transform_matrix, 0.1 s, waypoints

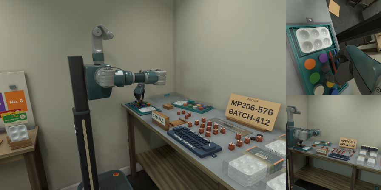R 405 125 70, 15 30 -94, -78 -55 -30, 26, tips 15 17 124, 15 73 125, 7 43 74, -10 40 66, -21 39 59. Base. Camera -199 -1186 488, 42 87 -25, 90 -44 -4
matrix: 0.605 -0.781 0.152 0.405 -0.782 -0.548 0.298 0.125 -0.149 -0.299 -0.942 0.070; gripper: 0.026; thumb: 0.015 0.017 0.124; index: 0.015 0.073 0.125; middle: 0.007 0.043 0.074; ring: -0.010 0.040 0.066; little: -0.021 0.039 0.059
base: 0.000 0.000 0.000

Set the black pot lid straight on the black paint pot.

matrix: 0.598 -0.786 0.154 0.404 -0.788 -0.542 0.292 0.125 -0.146 -0.296 -0.944 0.070; gripper: 0.021; thumb: 0.015 0.021 0.124; index: 0.015 0.072 0.125; middle: 0.006 0.044 0.074; ring: -0.010 0.040 0.065; little: -0.021 0.039 0.060
